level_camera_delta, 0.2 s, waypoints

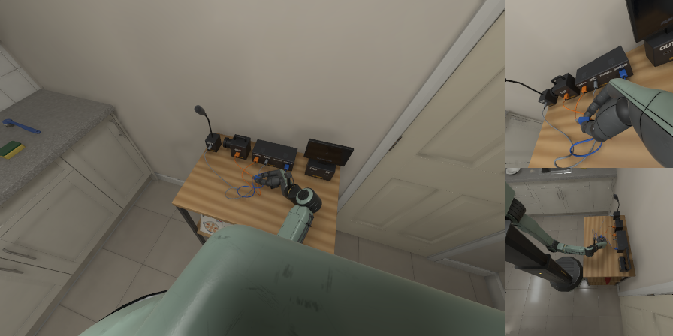R 33 726 485, -88 40 24, 39 35 85, 0, tips 19 44 148, 23 68 150, 8 54 76, -14 51 67. Base. Head -71 53. Camera 1694, 0 80 60, 100 0 0

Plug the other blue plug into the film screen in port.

R511498500500500499500t506527489i504473488m500500500r500500500 B500500500
